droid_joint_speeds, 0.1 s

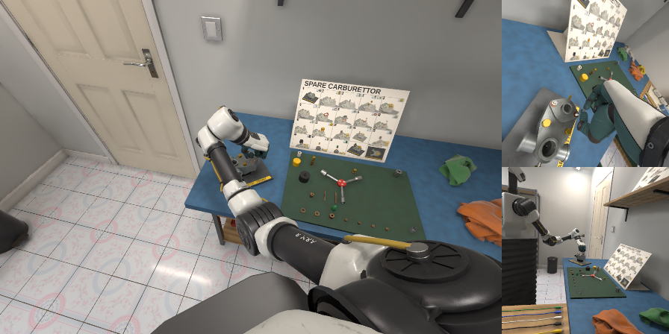R joints 39 -6 65 -43 -106 89, 540 -286 126, 0 0 -100, -11 -99 0, 0, tips 19 34 107, 19 54 107, 7 44 66, -10 42 59, -22 40 53. Torso joints 395. Base. Head -26 49. Camera 70 -36 694, 58 -28 -76, -43 -90 1

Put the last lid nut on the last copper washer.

[0.00, 0.01, -0.14, 0.05, 0.07, 0.16, 1.00, 0.000, 0.000, 0.000, 0.000, 0.000, 0.000, 0.000, 0.000, 0.000, 0.000, 0.000, 0.000, 0.000, 0.000, 0.000, 0.000, 0.000, 0.000, 0.00, 0.00, 0.00]
